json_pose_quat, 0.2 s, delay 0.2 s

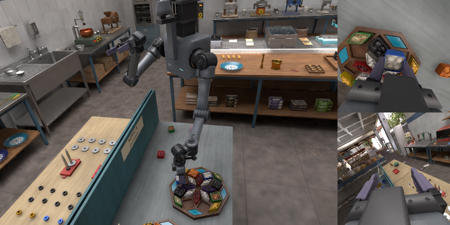R 502 -1 775, 95 30 -8, 27 -93 -26, 94. L 440 447 94, 0 0 -100, -50 -86 0, 50. Base. Camera 954 1166 1143, -46 -70 -55, -80 59 -8
{"right": {"position": [0.502, -0.001, 0.775], "rotation": [0.192, -0.734, -0.015, -0.652], "gripper": 0.094}, "left": {"position": [0.440, 0.447, 0.094], "rotation": [0.002, 0.966, -0.260, 0.001], "gripper": 0.050}, "base": [0.000, 0.000, 0.000]}

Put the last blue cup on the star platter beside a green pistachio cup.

{"left": {"position": [0.476, 0.540, 0.095], "rotation": [-0.001, 0.970, -0.245, 0.001], "gripper": 0.045}}
